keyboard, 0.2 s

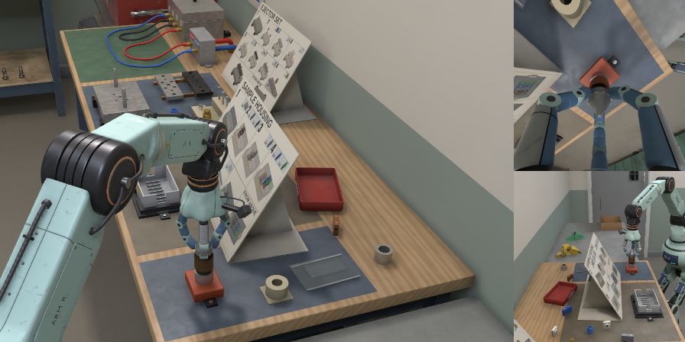R -81 821 1055, 0 100 0, -82 0 -57, 29, tips 0 -22 146, 19 12 146, -20 12 146. Base. Camera 1784, 2 52 86, 100 -3 0

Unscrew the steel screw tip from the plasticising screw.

> x15 thumb 0 -11 7 index 13 7 11 middle -12 7 10
